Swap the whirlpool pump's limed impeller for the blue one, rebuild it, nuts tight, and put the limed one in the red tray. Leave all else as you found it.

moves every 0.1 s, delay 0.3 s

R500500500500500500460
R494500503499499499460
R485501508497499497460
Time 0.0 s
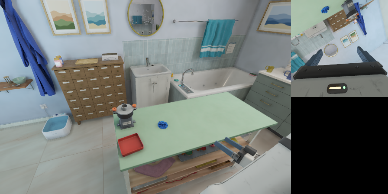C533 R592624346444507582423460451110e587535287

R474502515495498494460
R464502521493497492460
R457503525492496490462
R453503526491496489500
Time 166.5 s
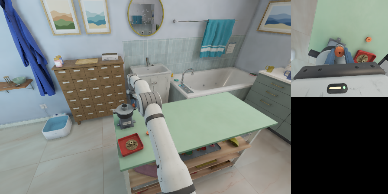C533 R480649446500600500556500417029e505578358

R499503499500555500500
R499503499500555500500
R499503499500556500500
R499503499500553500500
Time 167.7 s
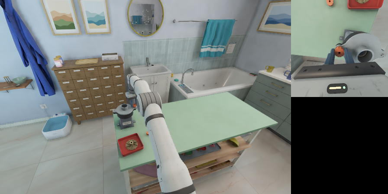C533 R480649446501600500413501451029e505577357

R500499500500496500500
R500500500500477500500
R500500500500456500500
R500499500500447500500
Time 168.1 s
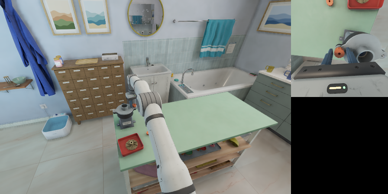C533 R480650446501600500413501451042e505577357

R500499500499445500500
R500500500499445500500
R500500500500445500500
R500499499500445501500
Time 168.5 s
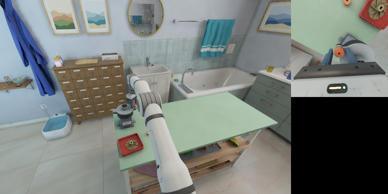C533 R480650446501600500451500413042e505577357

R500498499500445501500
R500499500500445500500
R500500500500445500500
R500500500500445500500
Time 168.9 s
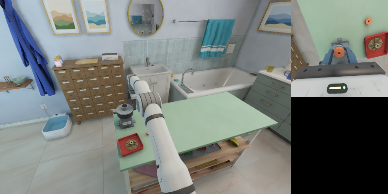C533 R480650446501600500532499405042e505577357

R500500500500445500500
R500499500500445500500
R500499499499445500500
R500499499500445500500
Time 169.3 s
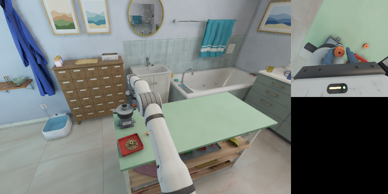C533 R480650446500600500595500469042e505577357

R500500500500444500500
R500499500500444500500
R500500500500445500500
R500499500500445500500
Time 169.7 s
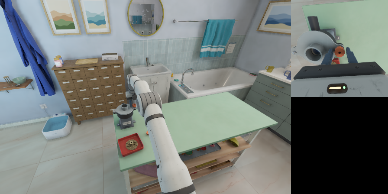C533 R480649446500600500587500550042e505577357

R500499500500445500500
R500500500500445500500
R501500500500445500500
R501499499500445500500
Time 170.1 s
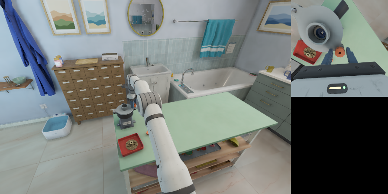C533 R480649446501600499531500595042e505578357

R500499499500445500500
R500499500500445500500
R500500500500445500500
R500500500500445500500
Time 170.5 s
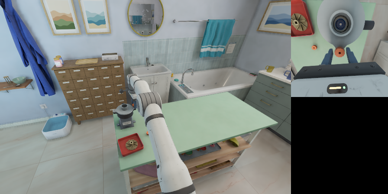C533 R480649446501600500442501581042e505577357

R500499500500449500500
R500499500500468500500
R500500500500488500500
hold
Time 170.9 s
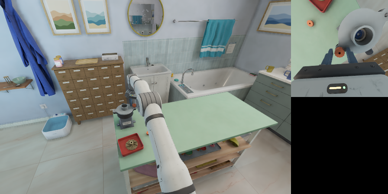C533 R480649446501600500402501522042e505577357

hold
R500499499500501500492
hold
hold
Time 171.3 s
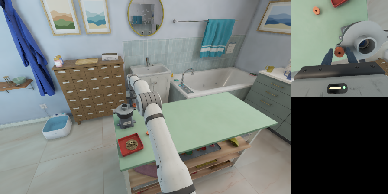C533 R480649446501600500400501493042e505577357

R500500500
R500500500500500500492
hold
R500500500500500500492
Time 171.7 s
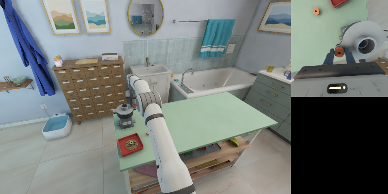C533 R480649446501600500400501493034e505577357

hold
R500500500500504500492
R500500500500523500500
R500500500500544500500
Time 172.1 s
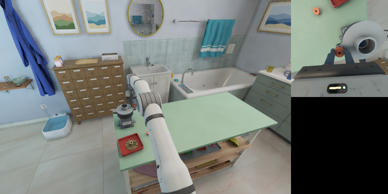C533 R480649446501600500400501493029e505577357

R500500500500553500500
R500500500500555500500
R500500500500555500500
R501500500500555500500
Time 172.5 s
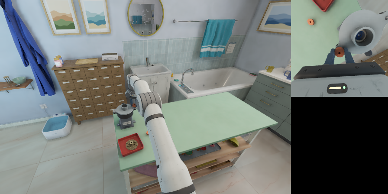C533 R480649446501600499407501537029e505577357

R501500500500555500500
R501500499500556500500
R501500499500556499500
R501500499500555499500
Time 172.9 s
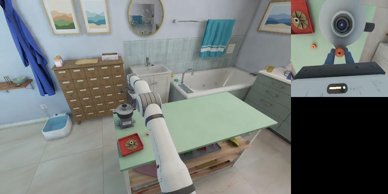C533 R480649446500600499474501597029e505578357

R501500499500555499500
R501500498500555499500
R501500498500555499500
R501500498500556499500
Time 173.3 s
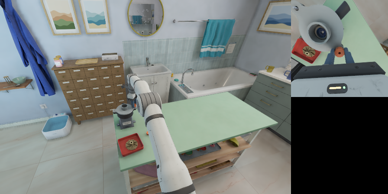C533 R480649446500600499546501589029e505578357

R501500498500556499500
R500500498500555499500
R500500498500555499500
R500500498500555499500
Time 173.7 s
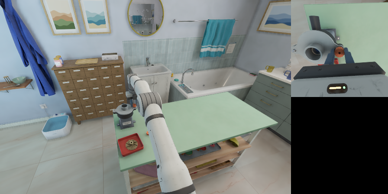C533 R480649446500600500597500525029e505578357

R500500498499555499500
R499500498499555499500
R499500498499555499500
R499500498499555499500
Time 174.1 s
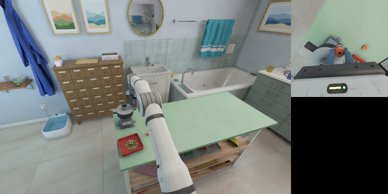C533 R480649446500600500578500437029e505577357

R499500498499555500500
R499500498499555500500
R499500499499556500500
R499500499499556500500
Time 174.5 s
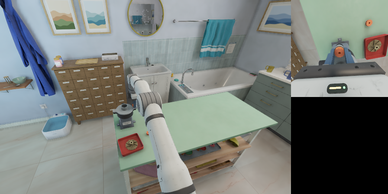C533 R480649446500600500506500400029e505577357

R499500499500555500500
R499500499500551500500
R499500500499532500500
R499500500500512500500
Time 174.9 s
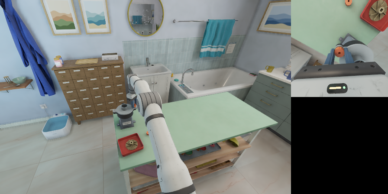C533 R480649446501600500437500422029e505577357

hold
hold
R499500500500499500513
hold
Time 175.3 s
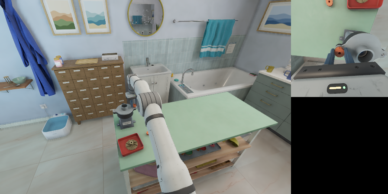C533 R480649446501600500412501453029e505577357

hold
hold
R501499500500496500500
R500499500500477500500
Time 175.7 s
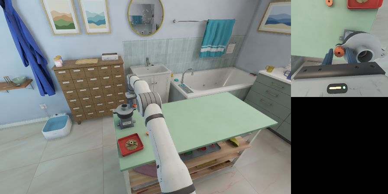C533 R480650446501600500412501452042e505577357

R500500500500456500500
R500500499500446500500
R500499499499445500500
R500499500499445500500
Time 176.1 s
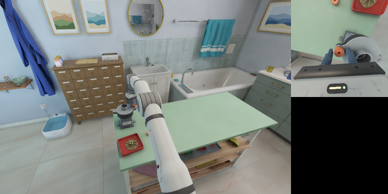C533 R480649446501600500434500425042e504577357

R500500500500445501500
R501500500500445501500
R501499500500445500500
R500500500500445500500
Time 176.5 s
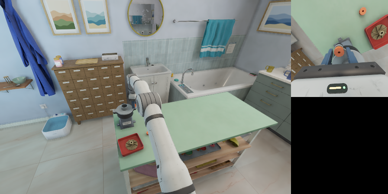C533 R480649446501600499500499400042e504578357

R499500499500445500500
R500499499500445500500
R500499500499444500500
R500500500499444500500
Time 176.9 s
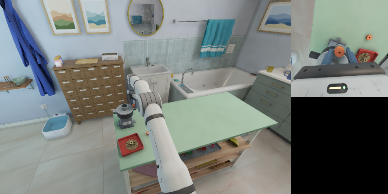C533 R480649446501600500581499441042e505577357

R500501500500445500500
R501500499500445500500
R500499500500445500500
R500499500500445500500
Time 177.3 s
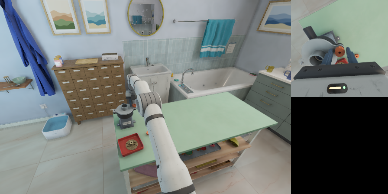C533 R480650446501600499598499521042e505578357

R500500500500445500500
R500499500500445500500
R500500500500445500500
R500500500500444500500
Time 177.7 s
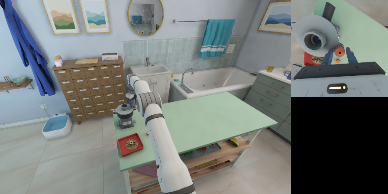C533 R480649446501600499559500581042e505577357

R500499499500444500500
R500499499500445500500
R500500500499445500500
R500500500499445500500
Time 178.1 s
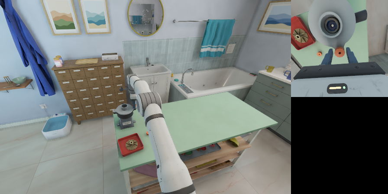C533 R480649446501600500469501595042e505577357

R500500500500445501500
R501499499500445501500
R501499500500449500500
R500500501500468500500
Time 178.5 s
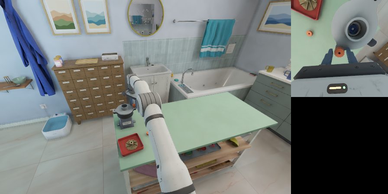C533 R480650446501600499414501551042e505578357

R499500500500488500500
hold
hold
R500500500500501500492
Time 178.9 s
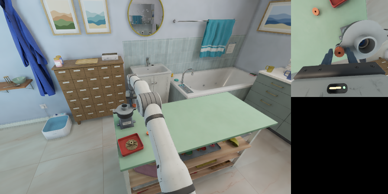C533 R480649446501600499400501493042e505578357

hold
hold
hold
R501500499500500500492
hold
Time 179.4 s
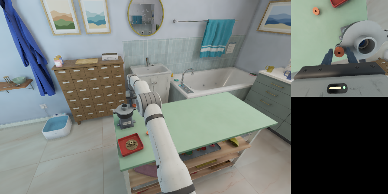C533 R480649446501600499400501493035e505578357

R500500499500500500492
hold
R500500499500504500492
R500500499500523500500
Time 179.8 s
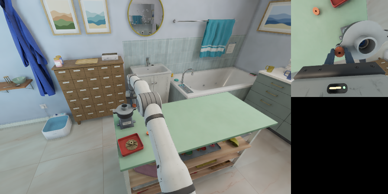C533 R480649446501600499400501493030e505578357

R500500499500544500500
R500500499500553500500
R500500499500555500500
R500500499500556500500
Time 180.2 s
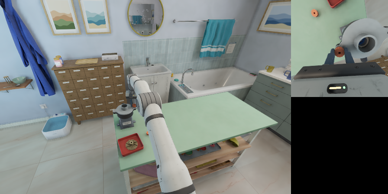C533 R480649446501600499400501508029e505578357

R500500499500556499500
R500500499500556499500
R500500499500556499500
R501500499500556499500
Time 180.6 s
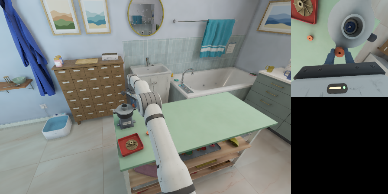C533 R480649446500600499445501584029e505578357

R501500499500556499500
R501500499500556499500
R501500498500556499500
R500500498500555499500
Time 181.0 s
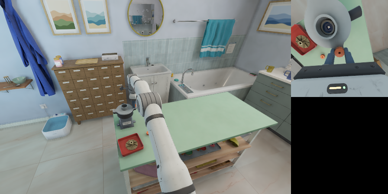C533 R480650446500600499516501599029e505578357

R500500498500555499500
R500500498499556499500
R500500498499556499500
R500500498499555499500
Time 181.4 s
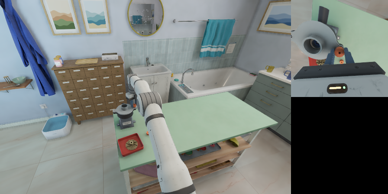C533 R480650446500600500584500554029e505577357

R500500498499555499500
R500500498499556499500
R500500498499556499500
R499500498499555500500
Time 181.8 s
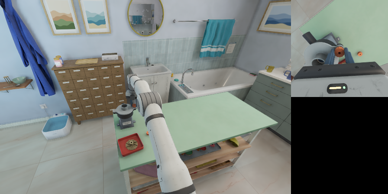C533 R480650446500600500593500465029e505577357

R499500498499555500500
R499500498499555500500
R499500498499555500500
R499500499499555500500
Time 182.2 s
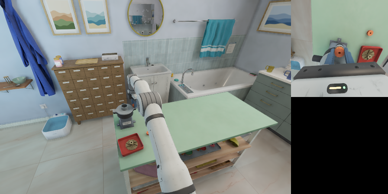C533 R480650446501600500536500407029e505577357

R499500499499555500500
R499500499500556500500
R499500499500552500500
R499500499500532500500
